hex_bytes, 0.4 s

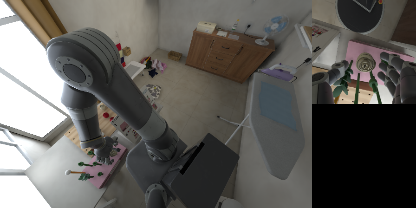R -298 761 139, 0 100 -2, -29 -2 -96, 81, tips 0 -53 176, 30 50 178, 0 51 178, -30 51 178. Base. Camera 1695, 0 82 57, 100 0 0

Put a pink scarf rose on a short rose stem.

8088095EC800800800795800800800800800800800800800800800800800800800
